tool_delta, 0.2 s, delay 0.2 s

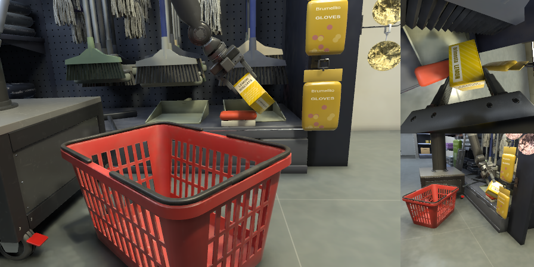R 146 85 971, 65 74 16, 76 -65 -8, 69. Camera 406, -1 25 97, 100 4 0

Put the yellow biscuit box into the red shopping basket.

R503489491503500501490
